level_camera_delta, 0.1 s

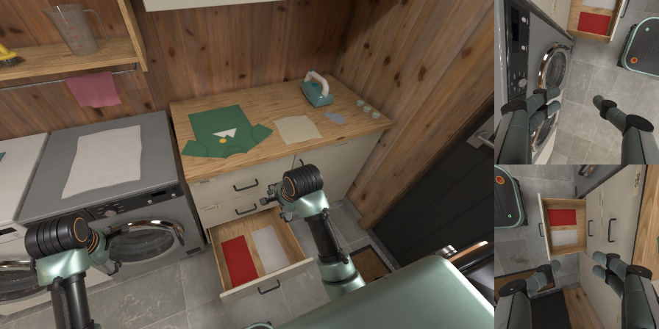R 101 616 373, -11 94 31, -32 -33 89, 47, tips 0 -33 145, 12 32 147, -12 32 146. L -371 611 217, -10 97 21, 49 24 -84, 48, tips 0 33 146, 12 -32 147, -12 -32 147. Base. Head -20 48. Camera 1589, 0 74 67, 100 0 0

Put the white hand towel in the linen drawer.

R496494511495500498501t500500500i500500500m500500500 L499496501501512502500t500500500i500500500m500500500 B500500500
